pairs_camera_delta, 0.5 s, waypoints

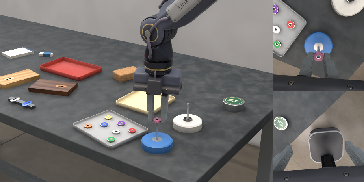R 462 -182 1293, 1 92 39, 96 -12 25, 110. L 52 63 1132, 0 92 40, 97 9 -22, 21. Camera 591, -1 -92 -40

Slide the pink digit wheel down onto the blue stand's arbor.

R: position x=+0 y=+0 z=+0 rotation rx=+0.0 ry=+0.0 rz=+0.1 | L: position x=+0 y=+8 z=+4 grip=-20
